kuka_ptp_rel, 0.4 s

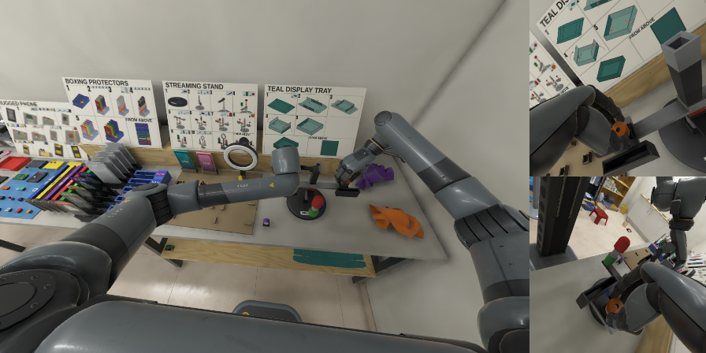R joints 48 49 -37 70 101 -96 -92, 581 -264 177, 0 0 -100, -42 91 0, 24, tips 16 26 124, 25 65 125, 6 67 125, -13 40 67. L joints 50 28 -67 100 19 -87 84, 576 -15 176, 0 0 -100, -99 -14 0, 23, tips 17 -26 124, 25 -65 125, 6 -66 125, -13 -41 66. Torso joints 757. Head 6 50. Camera 127 8 707, 64 7 -77, 10 -99 0

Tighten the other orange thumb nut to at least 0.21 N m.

R: PTP_REL {A1 -15.67, A2 11.96, A3 4.23, A4 24.23, A5 -9.73, A6 30.49, A7 46.85}
R: GRIP(6.5)
R: SET_thumb({thumb_x 1.5, thumb_y 17.0, thumb_z -5.0})
R: SET_index({index_x -1.2, index_y -7.3, index_z -2.8})
R: SET_middle({middle_x 0.0, middle_y -7.1, middle_z -3.6})
R: SET_ring({ring_x 0.2, ring_y 0.0, ring_z -2.2})
L: PTP_REL {A1 3.72, A2 13.00, A3 -1.35, A4 3.44, A5 23.73, A6 30.72, A7 -45.93}
L: GRIP(5.5)
L: SET_thumb({thumb_x 1.8, thumb_y -18.1, thumb_z -5.8})
L: SET_index({index_x -0.5, index_y 8.7, index_z -2.9})
L: SET_middle({middle_x 0.0, middle_y 4.5, middle_z -3.4})
L: SET_ring({ring_x 0.2, ring_y 0.0, ring_z -3.1})
